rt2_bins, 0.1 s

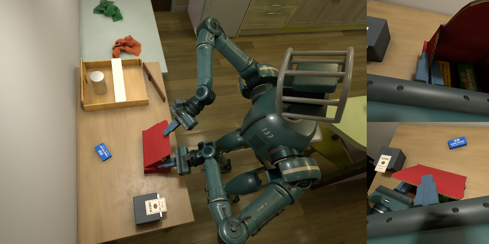R 483 -13 1007, 67 37 -65, 48 -88 0, 0. L 508 81 889, 91 -2 -42, -3 -100 -1, 2. Base. Camera 582 374 1817, -18 -46 -87, -98 13 14

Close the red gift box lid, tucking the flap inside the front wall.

0 123 130 120 128 128 128 255 128 128 128 128 128 128 248 128 128 128
